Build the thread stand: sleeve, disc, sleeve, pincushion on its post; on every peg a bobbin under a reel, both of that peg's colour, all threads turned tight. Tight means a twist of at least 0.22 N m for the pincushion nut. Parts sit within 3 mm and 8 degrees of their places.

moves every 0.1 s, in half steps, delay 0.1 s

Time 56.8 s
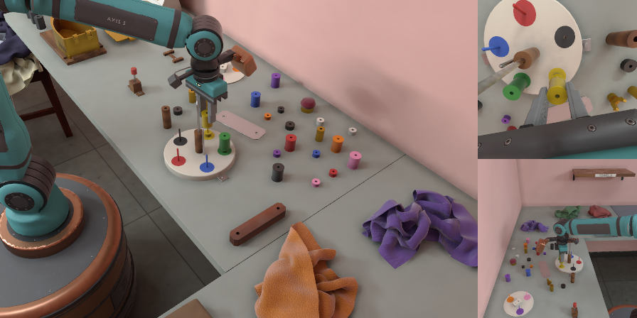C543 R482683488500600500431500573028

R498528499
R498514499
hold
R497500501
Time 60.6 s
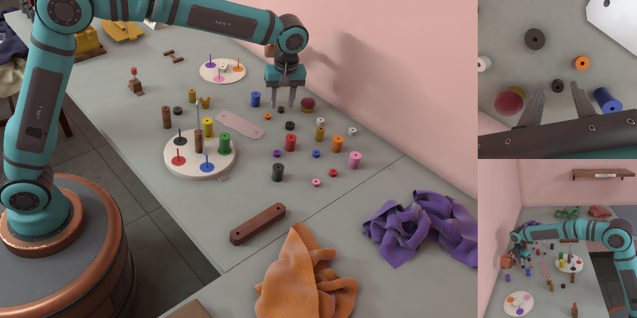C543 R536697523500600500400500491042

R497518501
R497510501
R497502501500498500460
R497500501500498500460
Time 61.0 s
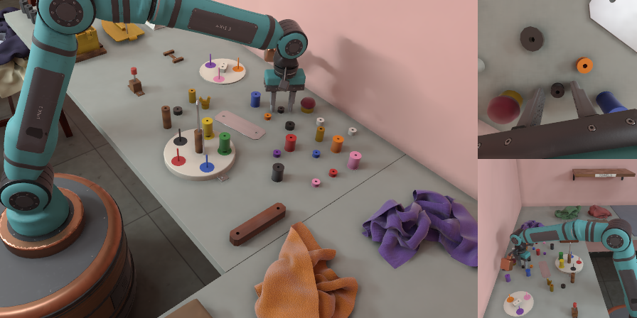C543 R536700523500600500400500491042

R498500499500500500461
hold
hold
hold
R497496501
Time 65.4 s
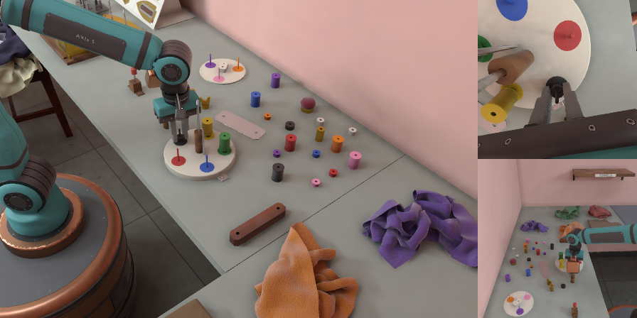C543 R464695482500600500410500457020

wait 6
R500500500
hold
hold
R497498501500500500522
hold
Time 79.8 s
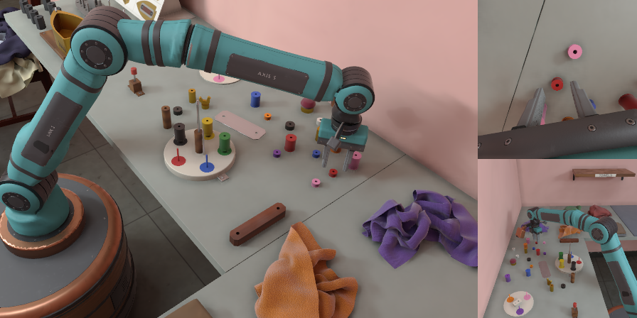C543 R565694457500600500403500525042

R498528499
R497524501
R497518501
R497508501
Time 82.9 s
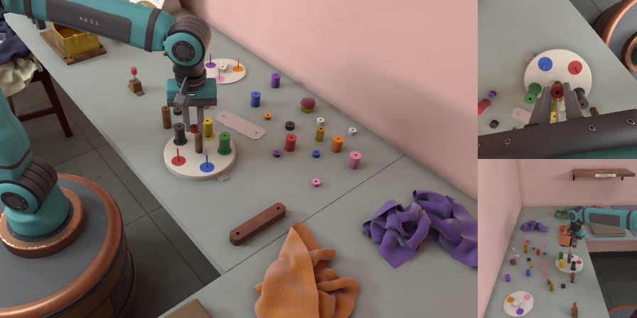C543 R473671462501600500400501492019

R449570502
R472556501502498501500
R488532501
hold
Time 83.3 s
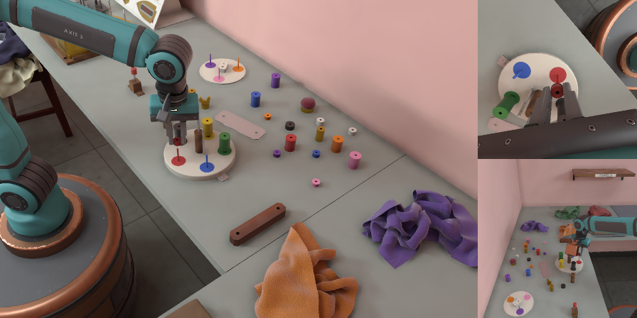C543 R465682462500600500400500490019

hold
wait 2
R498502499
R498504499
R497508501
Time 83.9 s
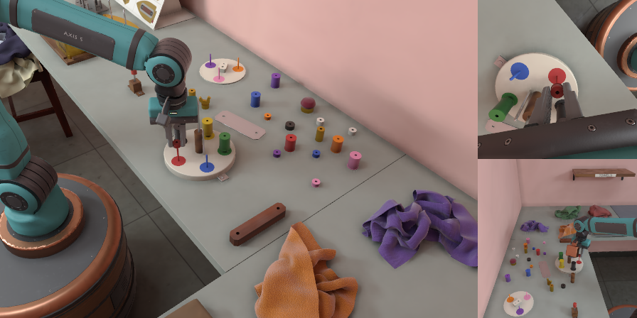C543 R465683462500600500400500490019

R497510501
R497512501
R497514501
R497526501
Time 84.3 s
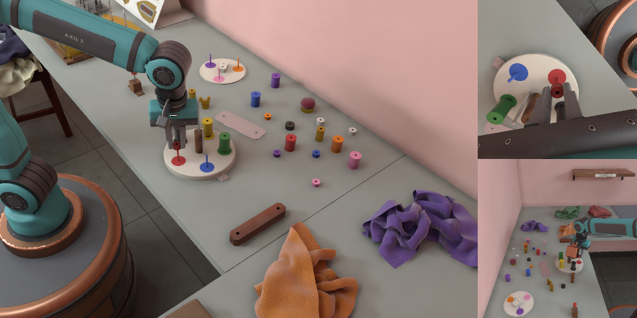C543 R465685462500600500400500490019

R497540501
R498548499
R498548499
R498538499
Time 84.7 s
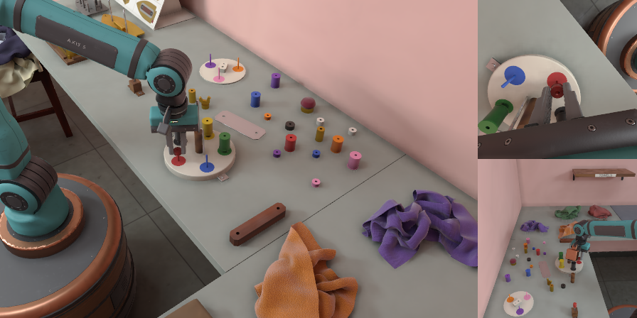C543 R465690462500600500400500490019

R497526501
R497512501
hold
hold
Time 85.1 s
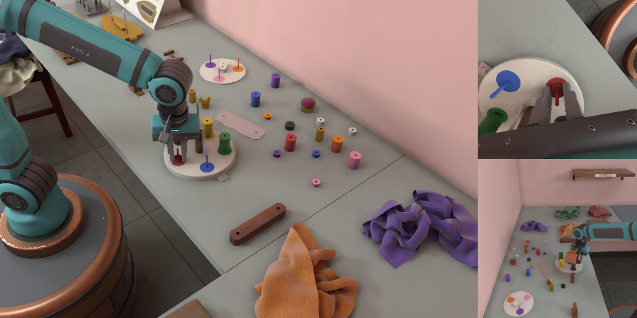C543 R465696462500600500400500490019

hold
R497498501498500499523
R497496501
hold
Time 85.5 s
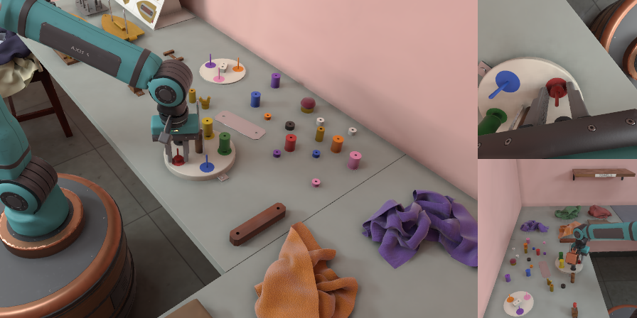C543 R465696462500600500400500490040

R498494499500500500500
R498484499
R500468500500500500510
R504434500500502500500
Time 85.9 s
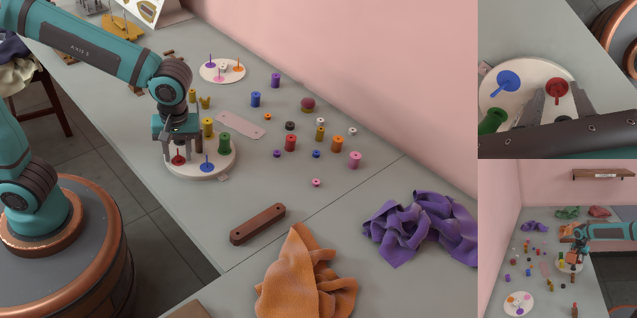C543 R465695462500600500400500490051

R511404501500506500500
R531384501500512500500
R555382499500518500500
R589406499500524500500
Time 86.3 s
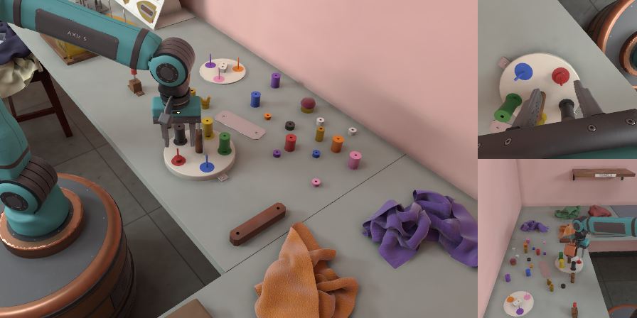C543 R468680462500600500400500494052

R617438501500528500500
R642472505500530500500
R657496511500532500500
R663510521500532500500
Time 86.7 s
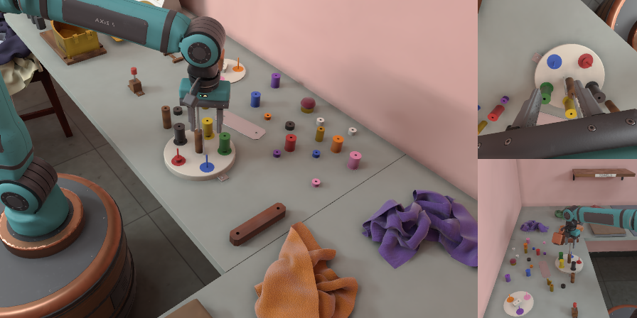C543 R487670463500600500400500509052

R662516531501534498500
R658516547501534498500
R653518561499534497500
R646526570499532497500
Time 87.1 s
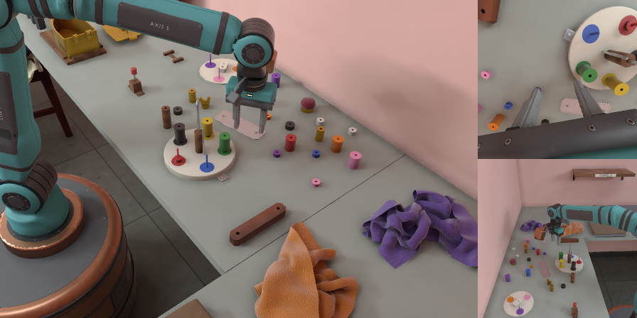C543 R513673468499600500404499528052

R638538573499528497500
R613552564501522498500
R585564549501514498500
R549560531
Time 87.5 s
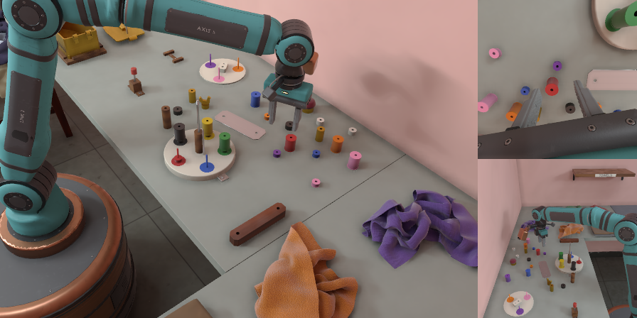C543 R534679478499600500409499542052

R525548518
R508528506
hold
hold
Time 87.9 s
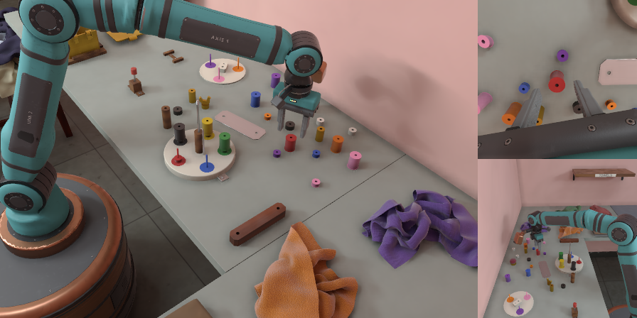C543 R539687481500600500410500544052

hold
hold
R499506502
R500518500
R498532499
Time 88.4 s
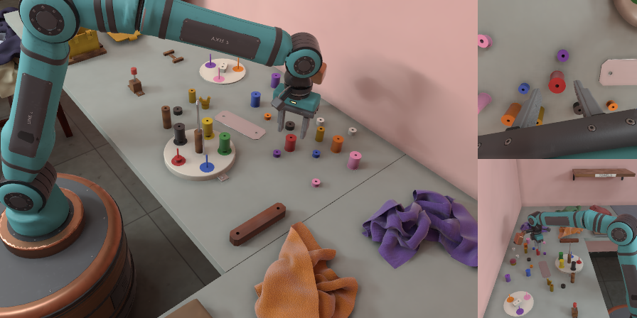C543 R539688481500600500410500544052

R498540499
R496538500
R497528501
hold
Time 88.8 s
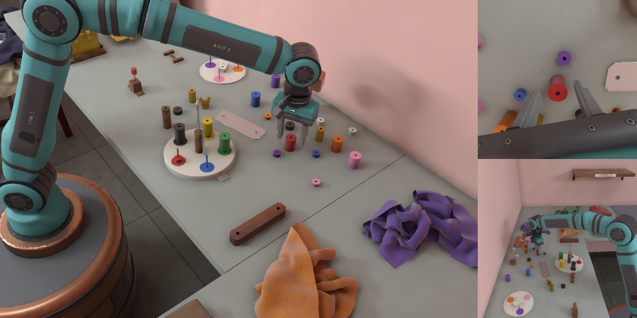C543 R539695481500600500410500544052

R497504501500500500460
R497500501500500500460
R497500501500500500460
R497500501500500500490
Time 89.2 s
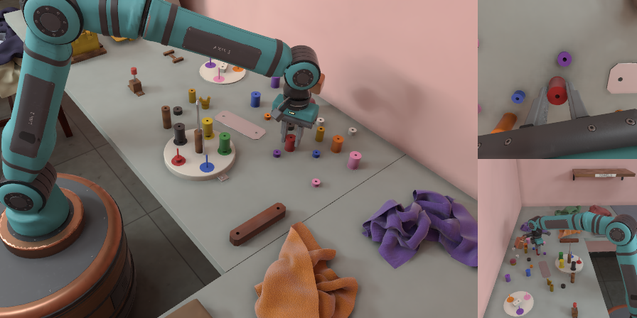C543 R539696481500600500410500544028

R497500501500500500490
R497500501500500500490
R497498501
R497486501
R496470500
R487438495
R473410488500496500500
R443396475500490500500
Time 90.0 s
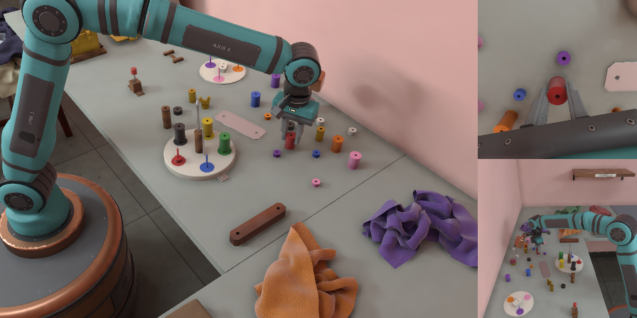C543 R539693481500600500410500544027

R415396464500484500500
R386414451500480500500
R367434443500478500500
R356456438500476500500
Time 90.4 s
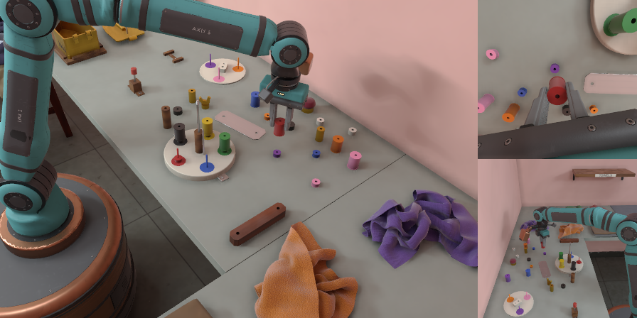C543 R528677476500600500407500537027

R350468437500474500500
R347476439499474502500
R344480445499474502500
R340482456499476502500
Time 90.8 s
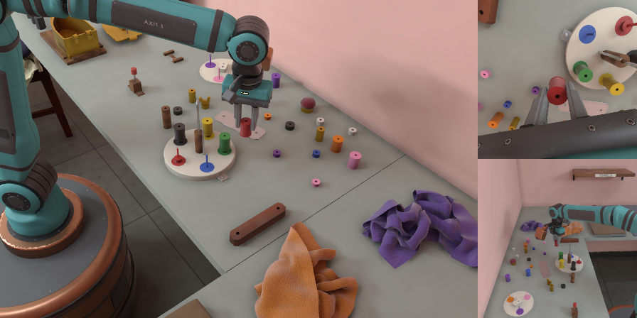C543 R504671466501600501403501524027

R341484471499476502500
R349492490499478502500
R366504506499482502500
R396528513500488500500
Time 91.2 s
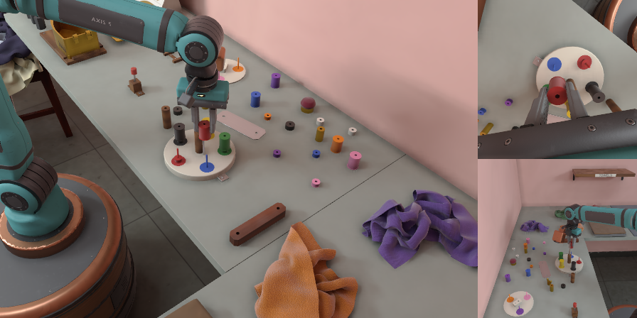C543 R480669460500600500401500510027

R425548513500492500500
R457552509
R478544504
R490526502
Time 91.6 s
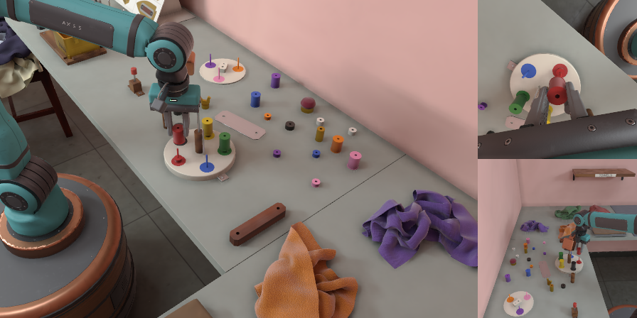C543 R466675462500600500400500505027

hold
hold
hold
hold
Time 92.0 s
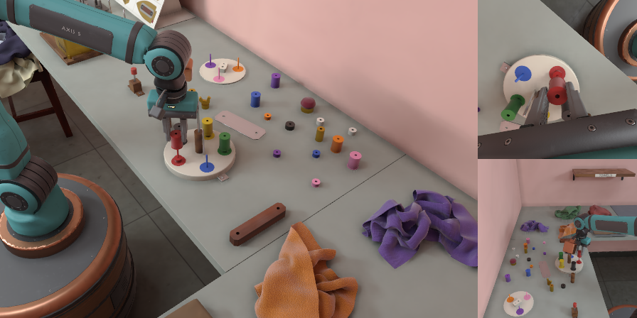C543 R465678462500600500400500504027

R497502501
R497506501
R497508501
R498510499
R498514499
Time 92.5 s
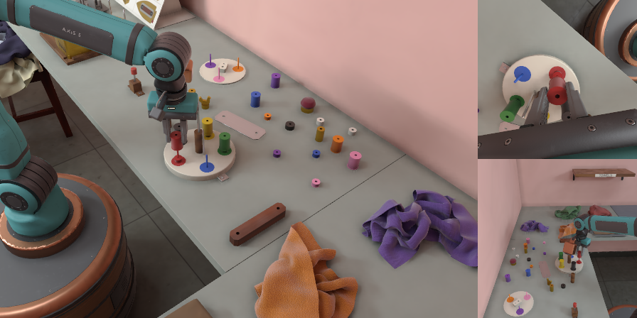C543 R465680462500600500400500504027

R498522499
R497532501
R497540501
R497536501
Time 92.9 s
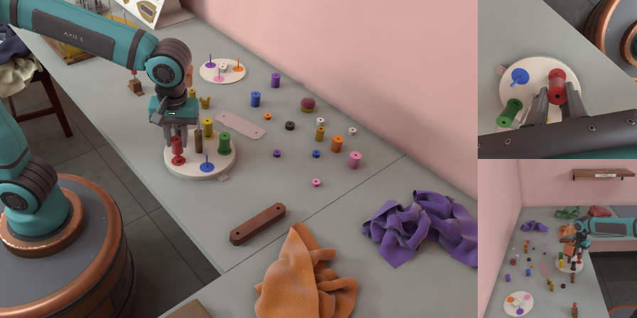C543 R465684462500600500400500504027

R498528499
R498516499
hold
R497500501
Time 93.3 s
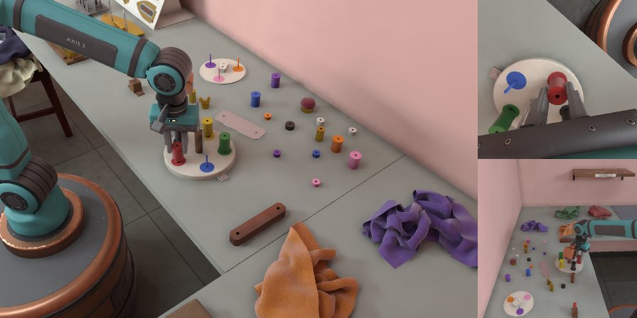C543 R465688462500600500400500504027

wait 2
R497498501500500500525
R498496499
hold
R498494499
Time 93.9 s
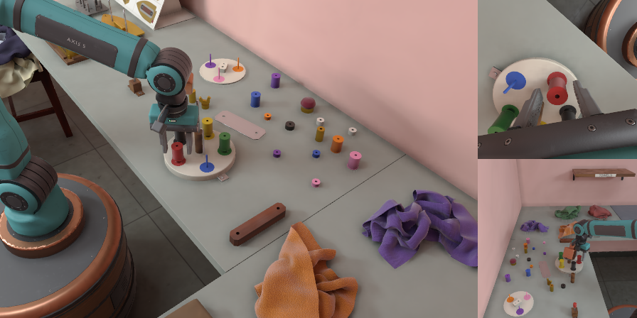C543 R465689462500600500400500504052

R497484501
R499468502500500500490
R504438500500502500500
R514414499500506500500
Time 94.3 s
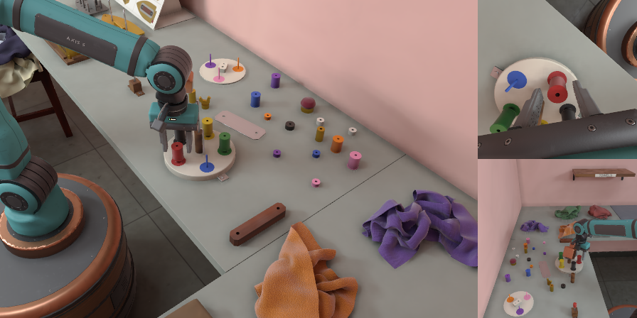C543 R465687462500600500400500504042

R539408495500516500500
R568422495500530500500
R606452493500550500500
R633482491500568500500
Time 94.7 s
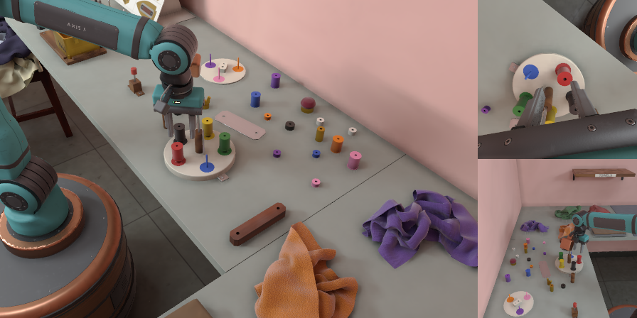C543 R470673462500600500401500512042

R653506493500582500500
R660518496500588500500
R663524504499590497500
R662526511499590497500
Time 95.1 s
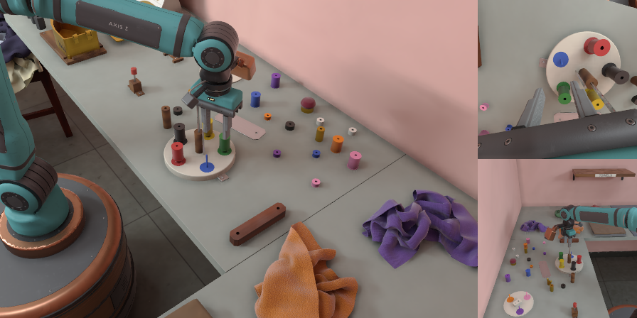C543 R493672461499600500414499551042

R661526521499592497500
R660526528499592497500
R659526537499592497500
R657528545499590497500
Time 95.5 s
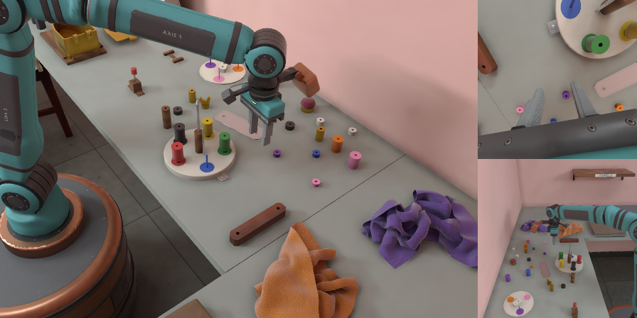C543 R519677463499600500450500586042

R653534549501586498500
R645544552501578498500
R619558545501560498500
R589568533499540497500
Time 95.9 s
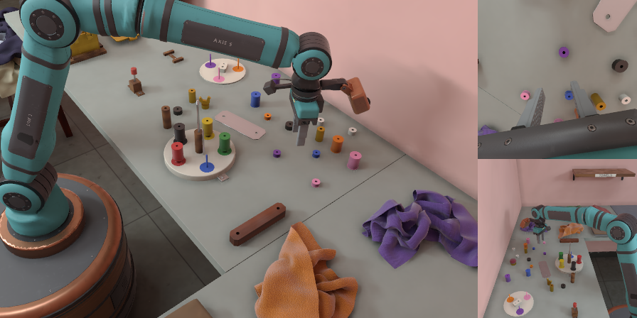C543 R544682470499600500496500600042

R552562521499522497500
R524548510
R507528504500504500500
hold
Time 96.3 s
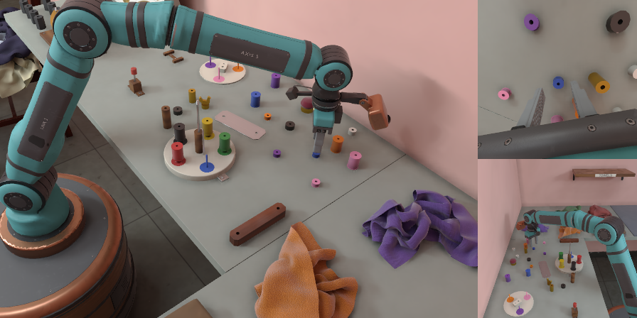C543 R556692475500600500514500599042

hold
hold
hold
R498504499
R498512499
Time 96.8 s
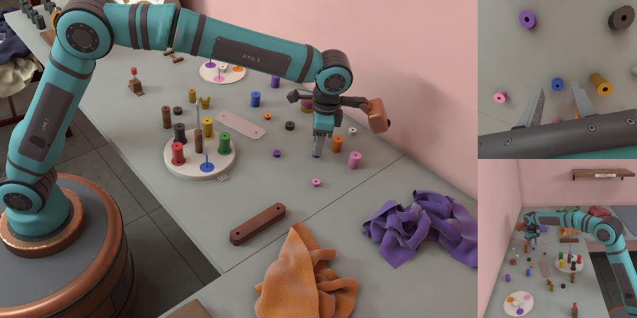C543 R556694475500600500514500599042

R498522499
R497526501
R499524502
R499518502
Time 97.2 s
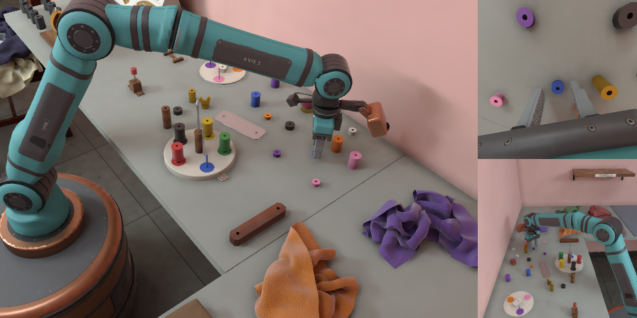C543 R556698475500600500514500599042

hold
R497502501500500500460
R497500501501500498460
R497500501501500498472
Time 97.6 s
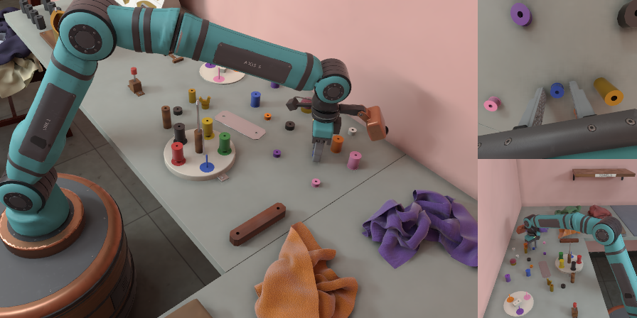C543 R556700475500600500514500599028

hold
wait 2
R498498499
R496486498
R494466499500502500500
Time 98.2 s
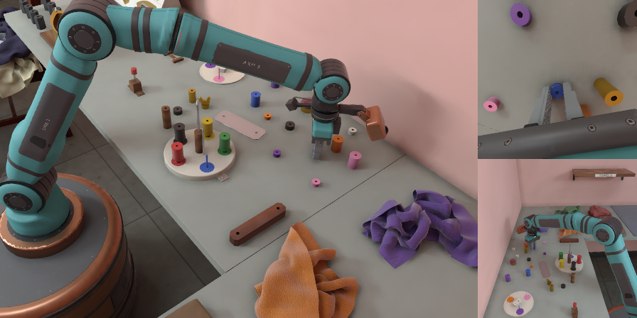C543 R556700475500600500514500599020

R486432497498510499500
R470404493498522499500
R441390487500544500500
R409392479500562500500
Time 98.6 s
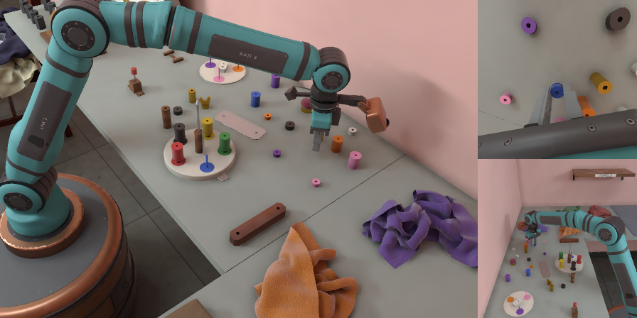C543 R554690474500600500521500598020

R379410472500578500500
R358434468500586500500
R347460464500590500500
R341478463499590502500
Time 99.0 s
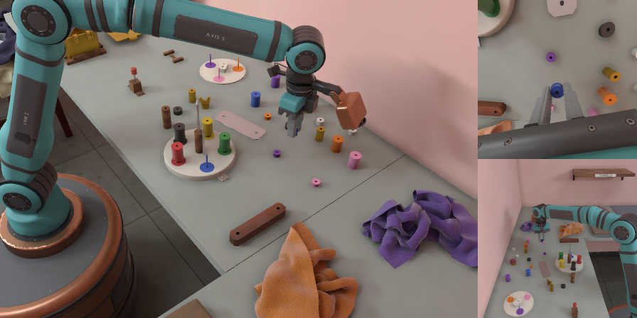C543 R535677470501600500560499580020

R339492462499590502500
R336502463499590502500
R339510462500588500500
R342516462500582500500
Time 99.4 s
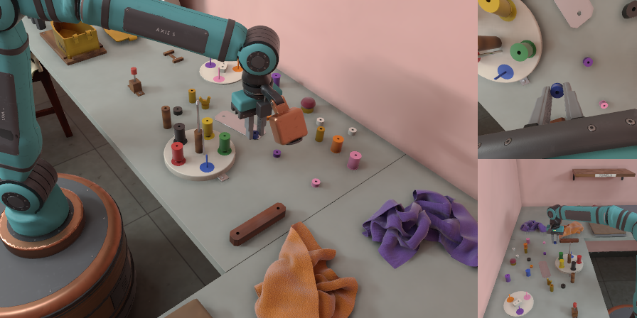C543 R510676463501600500591499541020

R358522468499566502500
R379526472499546502500
R415530482499526502500
R446528487
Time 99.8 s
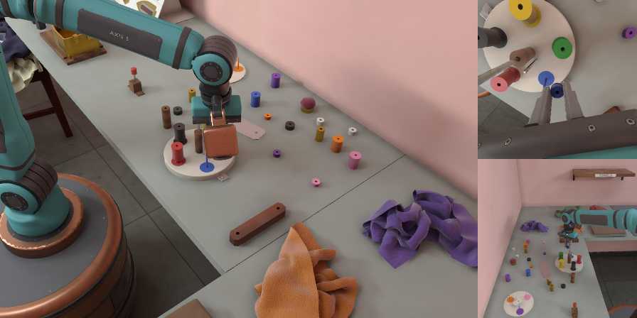C543 R488679458501600500600499506020

hold
R488510498
hold
hold
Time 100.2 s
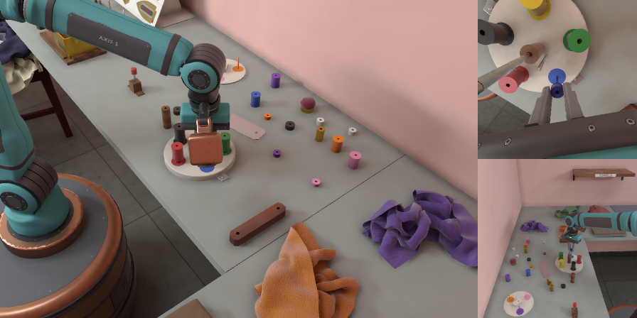C543 R484683457500600500600500503020

hold
R497500501
R498502499
R498506499
R498508499
R497512501
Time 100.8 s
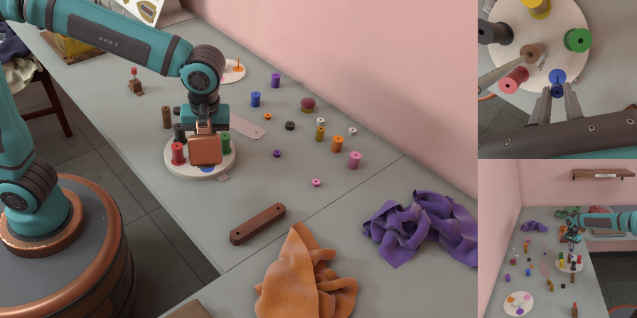C543 R483684457500600500600500503020

R497516501
R497528501
R497540501
R497548501
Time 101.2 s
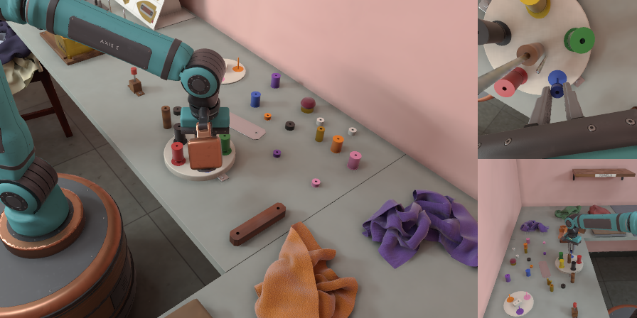C543 R483686457500600500600500503020

R497546501
R497536501
R497524501
hold
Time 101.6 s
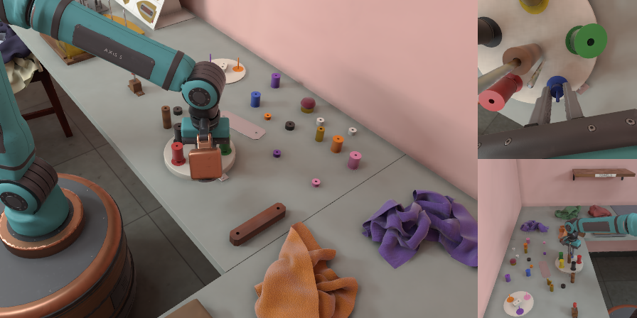C543 R483694457500600500600500503020

hold
hold
hold
R498498499500500500522
R498496499
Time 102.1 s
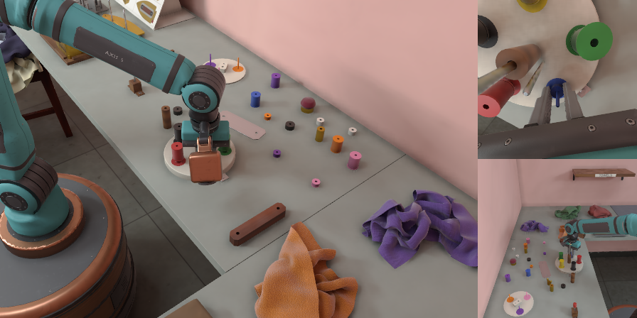C543 R483696457500600500600500503020

hold
R497494501
R497486501
R497470501
